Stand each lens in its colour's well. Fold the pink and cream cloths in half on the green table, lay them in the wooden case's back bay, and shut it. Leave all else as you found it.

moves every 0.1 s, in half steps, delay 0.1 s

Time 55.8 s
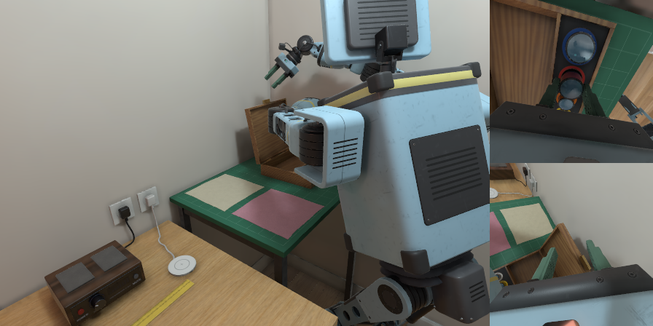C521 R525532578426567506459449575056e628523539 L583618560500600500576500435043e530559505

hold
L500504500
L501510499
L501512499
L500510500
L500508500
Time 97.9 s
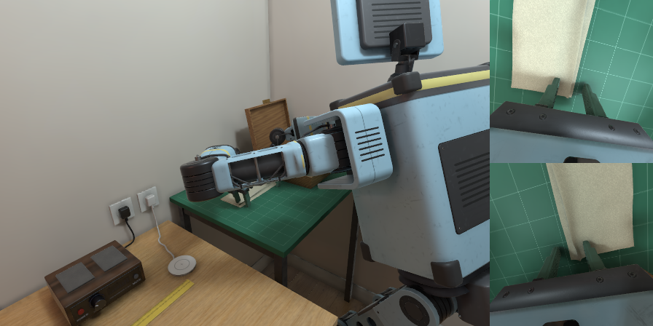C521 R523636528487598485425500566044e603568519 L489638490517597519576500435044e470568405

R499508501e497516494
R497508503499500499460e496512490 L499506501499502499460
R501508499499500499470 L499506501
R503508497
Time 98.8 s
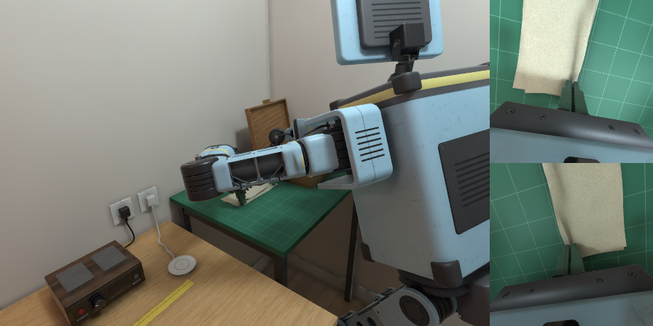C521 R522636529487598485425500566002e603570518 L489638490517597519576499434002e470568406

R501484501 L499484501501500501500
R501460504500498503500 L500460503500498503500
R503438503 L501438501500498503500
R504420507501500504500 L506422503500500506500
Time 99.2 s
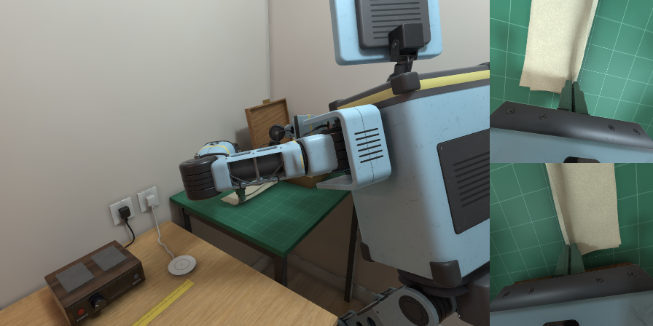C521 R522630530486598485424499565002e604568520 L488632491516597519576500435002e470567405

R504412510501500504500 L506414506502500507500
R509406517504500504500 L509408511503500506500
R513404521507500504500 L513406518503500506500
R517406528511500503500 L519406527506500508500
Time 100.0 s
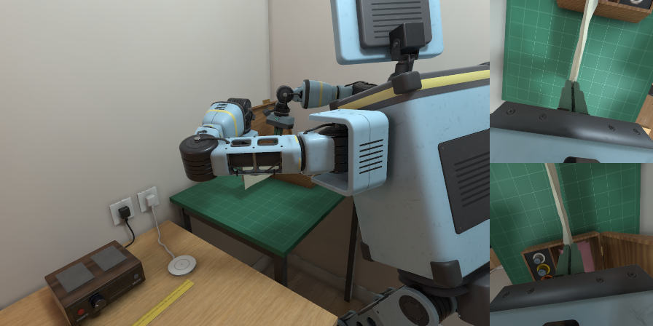C521 R530591543483599501425486565002e615544530 L496593504505596527575514436002e469557418

R536484593525504494500 L537482588510500507500
R540496597524506493500 L538494596510502507500
R541498601525506491500 L538498598511502505500
R541502601528506491500 L540502600511500505500
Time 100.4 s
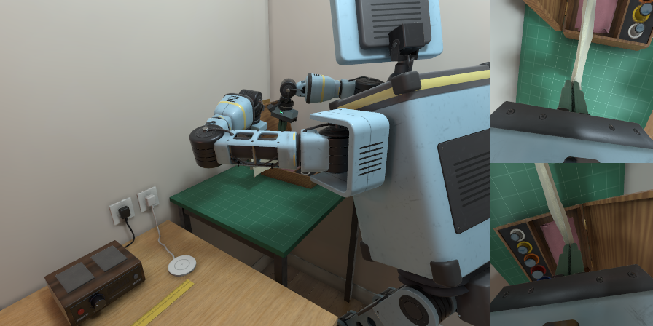C521 R537589561488598517426480565002e618542532 L503590522502594533574521436002e472557433

R541502601527506492500 L540502600510500507500
R540504600524506493500 L537504597510500507500
R538510596524504493500 L534510594510500504500
R535520587521504493500 L533522587509500506500
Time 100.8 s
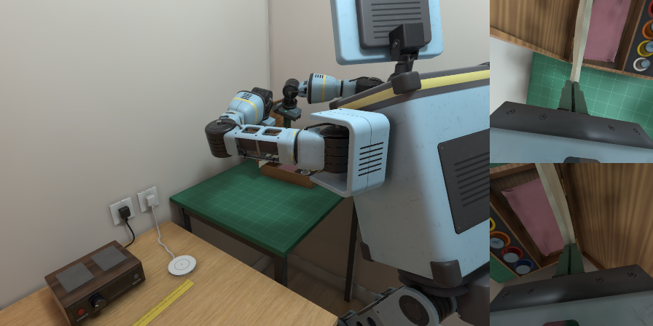C521 R547590585495593537427471563002e619542533 L513591546498591541573529438002e482557456

R533530581518504495500 L530532579509500506500
R531538572515504495500 L527540570
R529544559513504496500 L525544560504500501500
R528548541507504493500 L525550541500500500500
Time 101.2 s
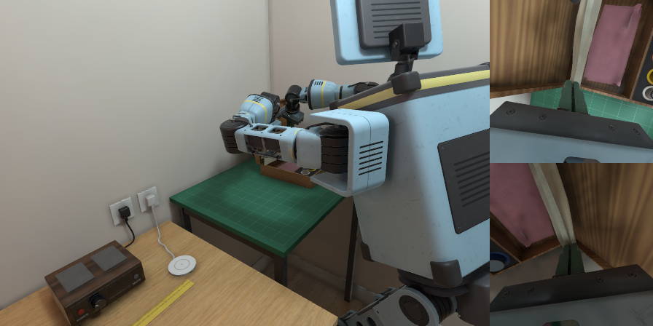C521 R553598601499589546428467561002e619548534 L520599562497590544572533439002e492560468

R530550521500502492500 L526552519496500496500
R531548499497500489500 L528552497494500492500
R534550482493500487500 L531554480490500487500
R536550474488502486500 L531554471488500486500
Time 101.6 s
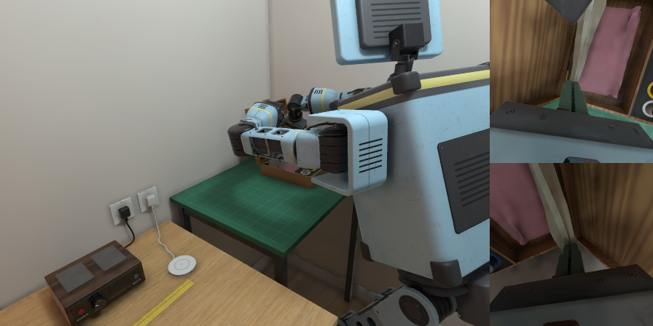C521 R559607602505589545426473562002e619552535 L526608563501591541573527438002e495564471

R538550470487502485500 L532554467488500486500e496522493
R538548467488500486500 L533552465487500487500
R538546467490500487500 L533552465487500487500
R540546467490500487500 L533550465488500489500
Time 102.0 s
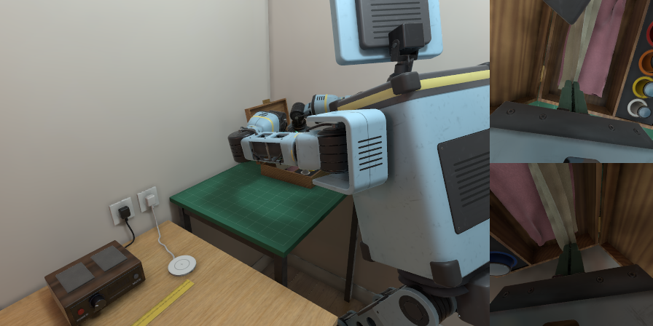C521 R567618596515591538425486564002e624556538 L534619557510594533575515436002e495570470

R538546467488500489500 L533550465488500489500
R533542471488502489500 L529544467491500489500
R529534475491502489500 L525538471493500490500
R519524480494500492500 L517526480493500493500
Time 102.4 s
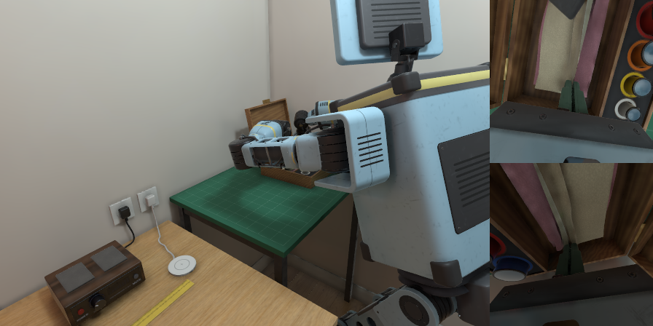C521 R575627590522593530424497565002e630559541 L541629551518595527576504435002e495576468

R514516488 L510516487
L504510493497500497500
R503502497499500499500
hold
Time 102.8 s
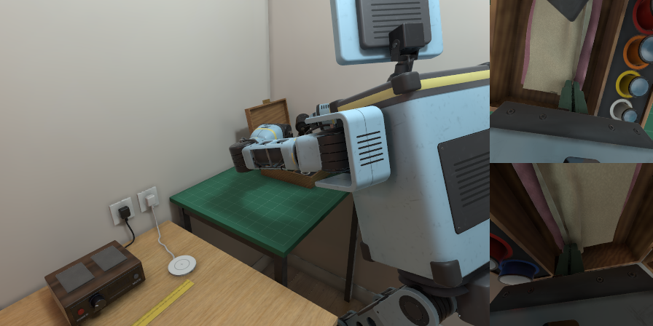C521 R577630587525593529424500565002e631560541 L544631549521595524576500435002e496578468

hold
R500498500500500500518 L497500497499500501518
R500496500
R499494499 L496498499
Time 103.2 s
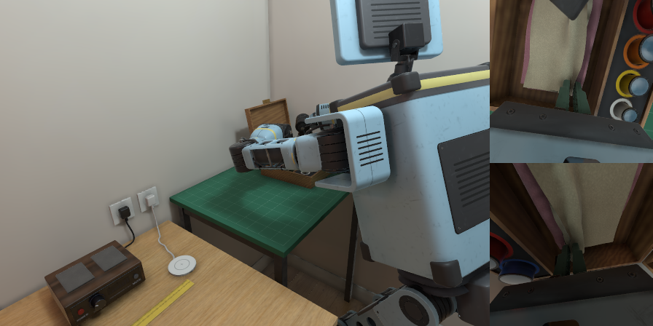C521 R577630588525593529424501565014e631560541 L543631548520595524576500435016e496578468

R497494497 L497496500
R499488499 L500490500
R499478499 L501482499
R496460501 L500466500
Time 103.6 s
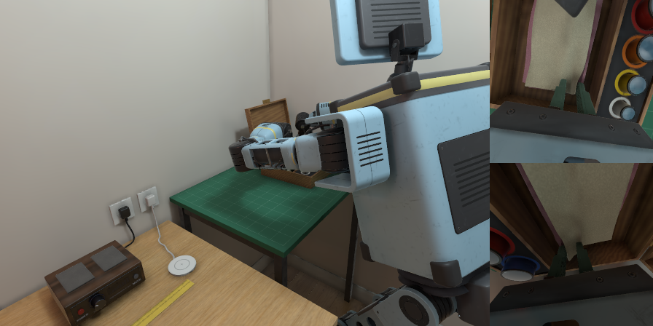C521 R577628587525593529424500565020e631559541 L543630548520595524576500435020e496577468

R490444502501500501500 L499454499
R479426505501500504500 L496444499500502503500
R470416508503500506505 L494442497500506506504
R462410508506500511500 L489444497499510513500
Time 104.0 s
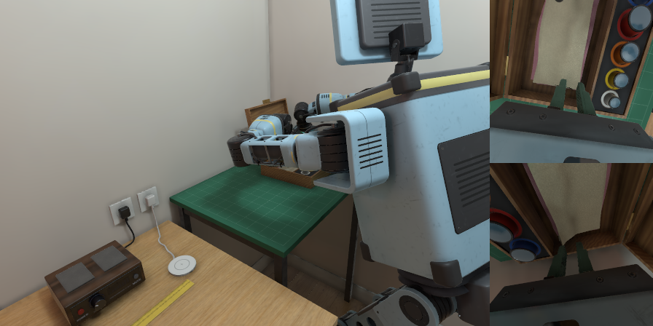C521 R573611588522593530424497565025e630551540 L542617548519595524575502434024e494571468

R458408506506500517509 L481454493499514518504
R456402505506498520500 L476460493499518524500
R459400502506498523510 L470466493499520530505
R459400499506498525500 L470466493498520531500
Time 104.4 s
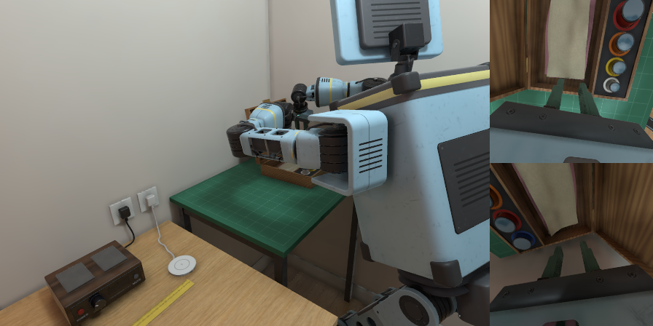C521 R564590589508594534425483564044e629541539 L537608547504598522564514425033e495563470

R462400499505498527509 L470466493498522531504
R462400499506496528500 L469464492499522530500
R462400499508496527506 L469464492499522530504
R463400498509496525500 L469466492498522531500
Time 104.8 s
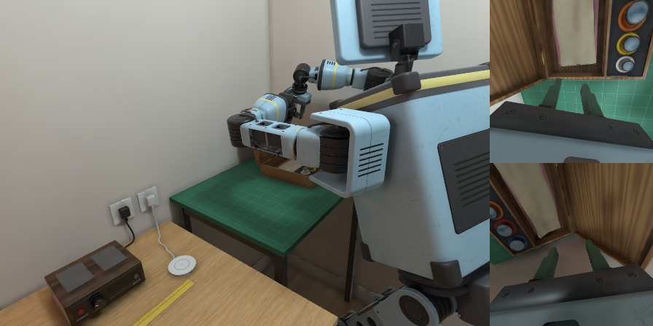C521 R556571589491592538428468561058e630534538 L531601545488597521549524416041e495557471

R462400499510496527500 L470466493498520531505
R466400501513496529500 L472464495499520530500
R469400501516494529500 L473462496499522530504
R470400502517494531500 L473462502498522531500
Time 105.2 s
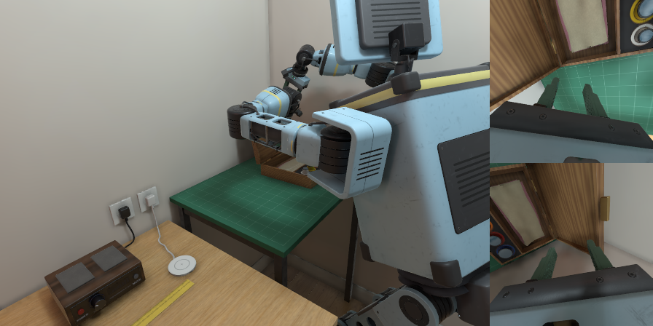C521 R548549588471584545435448555059e632526535 L525593544470592523528532409050e495550470

R470400502517494531500e520468491 L479464510498522531503
R473400502517494531500e517468491 L489464523499522530500
R473398502519494532500 L496462533499520530503
R473398502519494532500 L501464540499520530500
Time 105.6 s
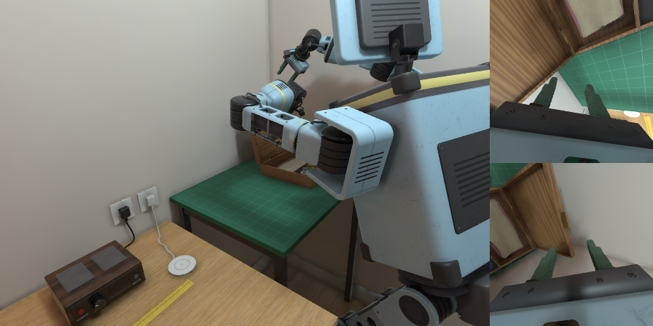C521 R542526588451569553447428544059e635519533 L521585547454584529504534406056e497543472

R473400502519494529500 L504464542499522530503
R475412500516494527500 L504462545501522531500
R479426499515496522500 L504462545501522531503
R487448499510498515500 L505462547499522530500
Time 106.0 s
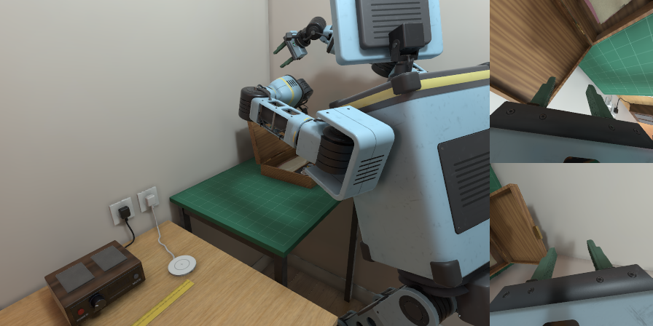C521 R537506588435549558462413532059e636515531 L521577557441572537481532407062e505537476

R492468500506498511500 L506462545499522530503
R496484501 L506462545499522530500
L506462545499522530503
L508460547499522530500
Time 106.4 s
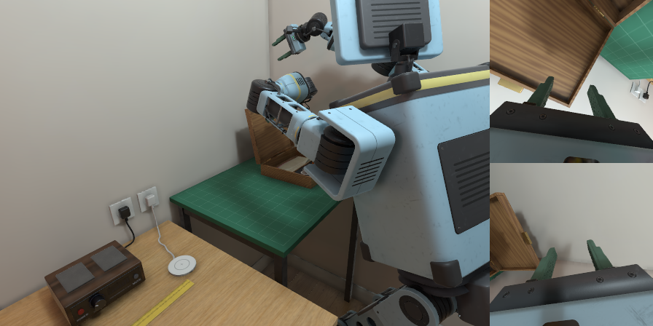C521 R535499588432543559468410528059e635513530 L523568567433558546459524412068e512533480

L508462547499520530503
L509464551500520528500
L508468555500520525503
L508472558500516523500
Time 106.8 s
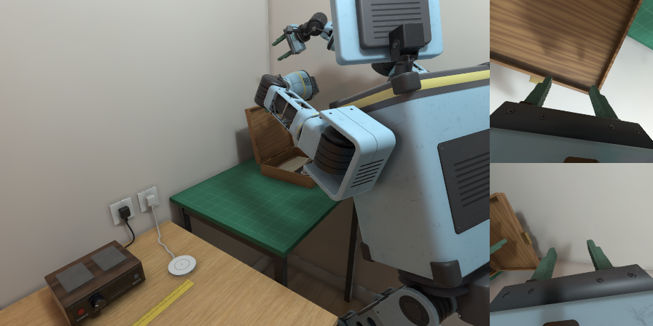C521 R535499588432543559468410528059e635513530 L524560578430543557442512419074e520530482

L509474559500514520503
L509478556500514517500
L509480548500512514500
L506488534499508510500
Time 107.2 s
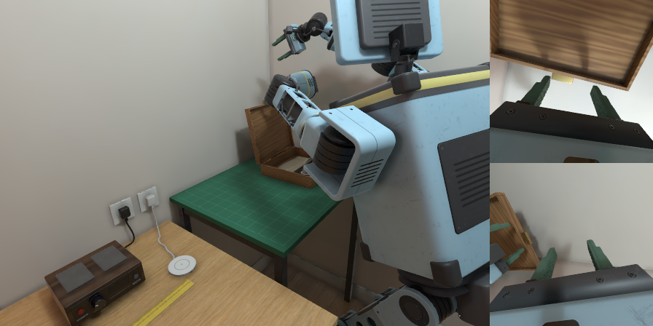C521 R535500588432543559468410528059e635513530 L526554591431533564432501426077e531532487

L503494520500504506500
L502496510
hold
hold
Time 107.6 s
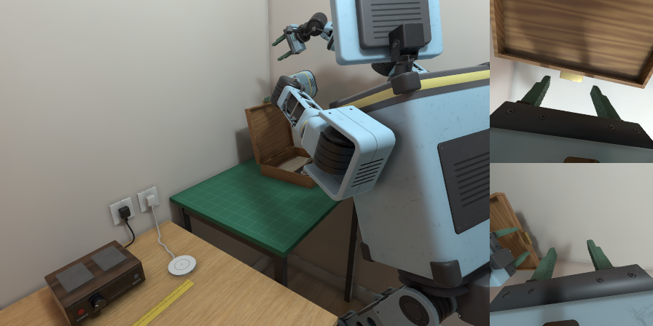C521 R535500588432543559468410528059e635513530 L527553594431531565431499428077e533533488

hold
L496502504
L492504509500500500495
L486506514
L482508519500500500490
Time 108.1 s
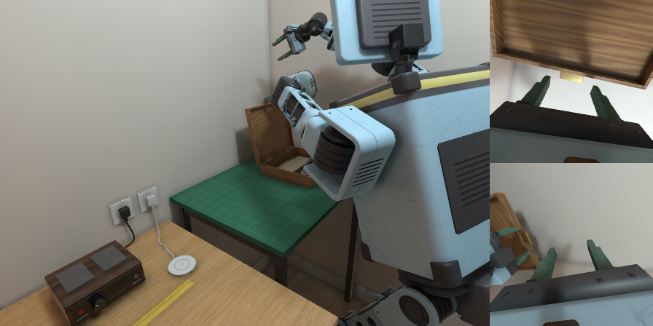C521 R535499588432543559468410528059e635513530 L526553595431531566431500428077e534533488

L479510522
L479508522501502499489
L486504517
L493504510
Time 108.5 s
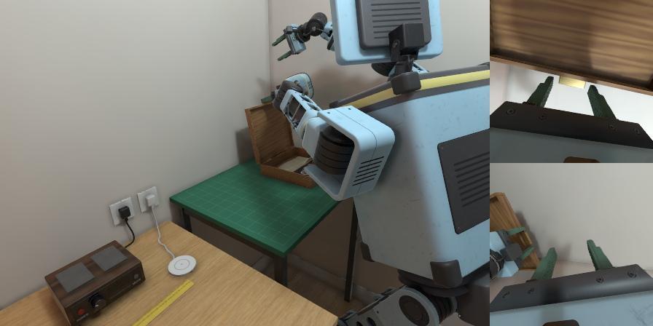C521 R535500588432543559468410528059e635513530 L521555599431531566431500428066e536537490

L496502504
hold
hold
L500500500500500500478
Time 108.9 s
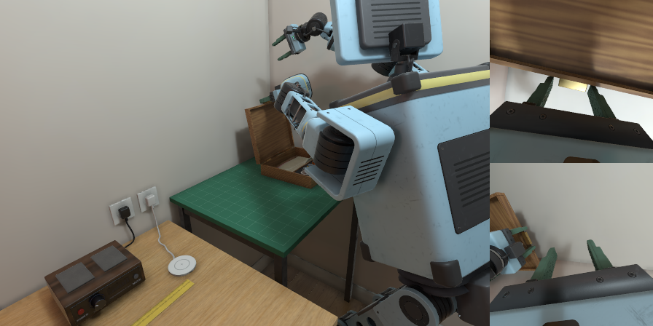C521 R535499588432543559468410528059e635513530 L520556601432531566430500428066e537538490

hold
hold
hold
L503500500
L507498496499500499500
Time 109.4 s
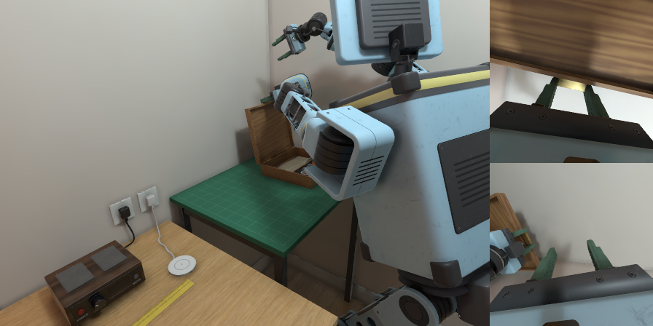C521 R535500588432543559468410528059e635513530 L520556601432531566431500428050e537538490

L514496488497500497490
L525494480494500494500
L536492471491500492500
L547492460490500487500
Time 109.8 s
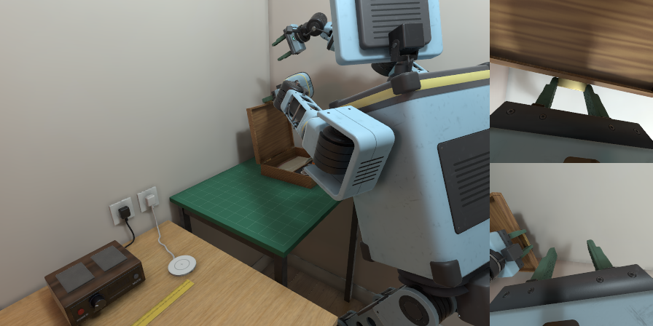C521 R535500588432543559468410528059e635513530 L523555598431534565431500427050e536536490

L559494451487500485500
L566498444486500483500
L571504438486500480500
L574512435486500480500
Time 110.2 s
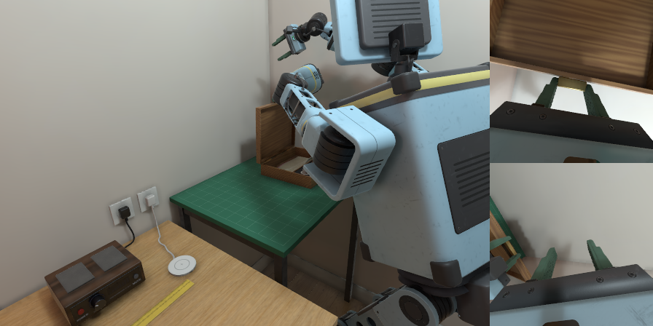C521 R535500588432543559468410528059e635513530 L535554588434546559433499425050e535530487

L575518434483500480500
L575526434484500479500
L572532437484500479500
L572536437481502479500
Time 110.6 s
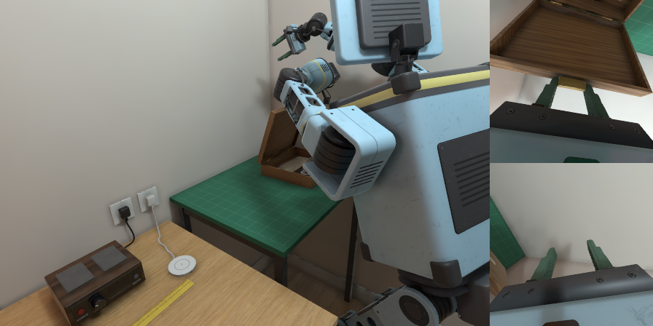C521 R535500588432543559468410528059e635513530 L551558574440561551435500424049e535526486

L570542437481502479500
L567552439483502480500
L563560441481500479500
L557566444481498479500
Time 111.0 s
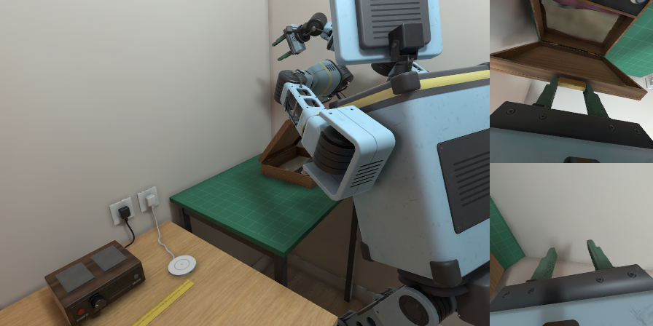C521 R535500589432543559468410528059e635513530 L568570560452576543434500425050e535530488

L553570448481498479500
L549574452483496480500
L543578458483496480500
L536578463483498480490
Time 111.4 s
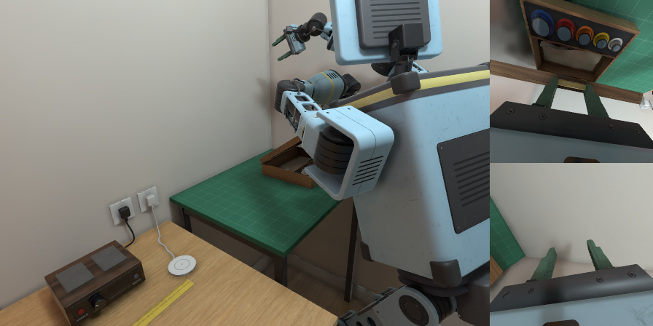C521 R535500588432543559468410528059e635513530 L578584551462586534434500425050e535536489

L531576468481498482490
L525576474483496483490
L519572480484496485500
L514564486488496486500
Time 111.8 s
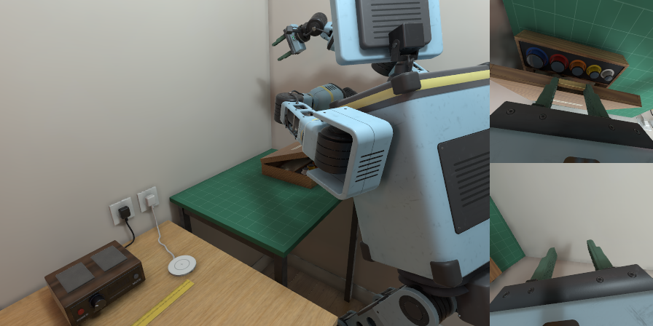C521 R535500588432543559468410528059e635513530 L586602544475594524433501426050e534549491

L510556490488496489500
L506544494490496490500
L504536496491496492500
L503530497494496494500
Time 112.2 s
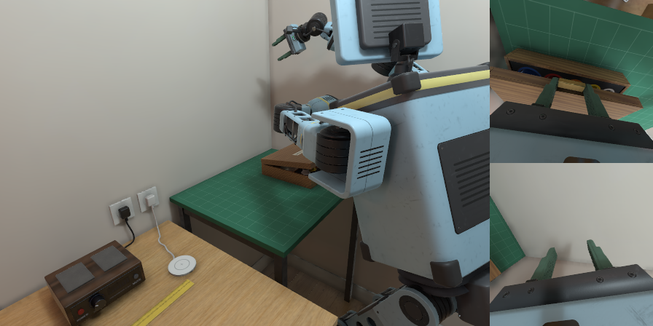C521 R535499588432543559468410528059e635513530 L588613542482597517433501426050e533556491

L501524499496496496500
L500518500496496496500
L500514500494496497500
L500512500496496499500
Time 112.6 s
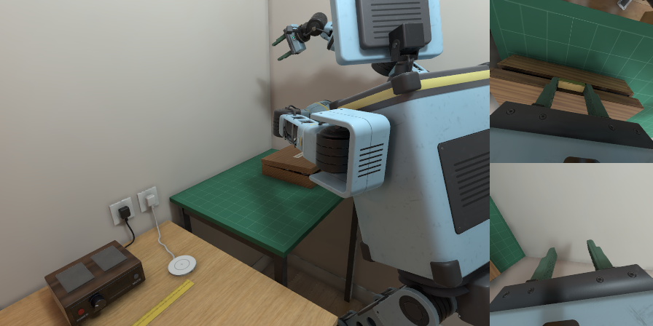C521 R535499588432543559468410528059e635513530 L588618542485598515433501426050e533558491

L500510500496496499500
L500510500
L499510501497496497500
L499510501
